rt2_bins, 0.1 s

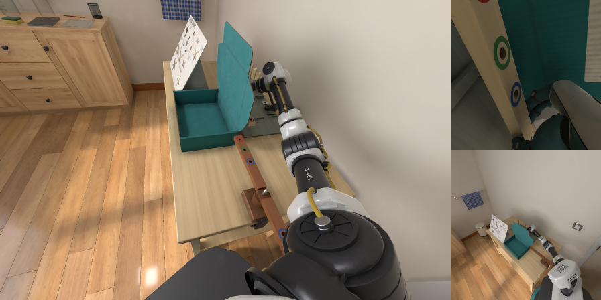R 609 -594 56, 57 -29 -77, 46 89 0, 24, tips 15 28 124, 23 67 125, 7 67 125, -10 42 56, -22 42 51. Base. Head -40 42. Camera 137 -59 498, 45 -47 -76, -63 -77 11

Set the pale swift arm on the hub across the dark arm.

0 122 125 143 128 128 121 231 128 128 128 128 128 128 128 128 128 128 128 128 128 128 128 128 128 128 128 128
